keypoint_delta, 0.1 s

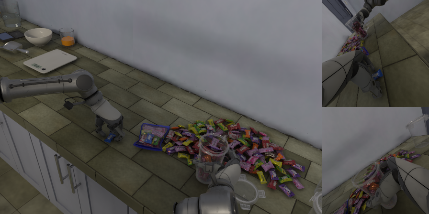R 191 601 571, -36 38 85, 92 0 39, 89, tips 10 -1 134, 25 104 135, 6 104 135, -11 105 131. L -141 692 723, 0 100 0, -93 0 37, 22, tips 15 -24 123, 17 -78 123, 7 -47 81, -11 -44 71. Camera 697, 4 60 80, 100 -6 0

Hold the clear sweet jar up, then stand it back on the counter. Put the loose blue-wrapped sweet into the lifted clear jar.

R500500500507500503493500497t501505500i500496500m500495500r500495500 L500500500505500498495500502t501495500i500504501m500500500r500500500
